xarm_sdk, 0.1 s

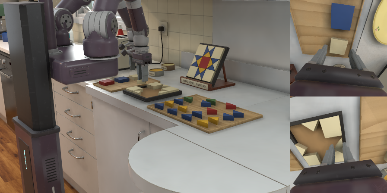R 412 78 66, 0 -1 -100, 2 100 -1, 28. L 523 307 58, 1 0 -100, 10 100 0, 70. Base. Camera -617 -1460 499, 54 80 -27, 82 -57 -4
right.set_servo_cartesian([411.6, 78.5, 65.9, -179.5, 0.0, 178.9])
right.set_gripper_position(249)
left.set_servo_cartesian([522.7, 306.8, 58.4, 179.9, 0.5, 174.5])
left.set_gripper_position(635)
base.move(0.0, 0.0, 0.0)

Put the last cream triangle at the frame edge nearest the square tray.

right.set_servo_cartesian([411.5, 78.4, 58.0, -179.5, 0.0, 178.9])
right.set_gripper_position(221)
left.set_servo_cartesian([522.7, 306.7, 57.2, 179.9, 0.5, 174.5])
base.move(0.1, 0.0, 0.0)
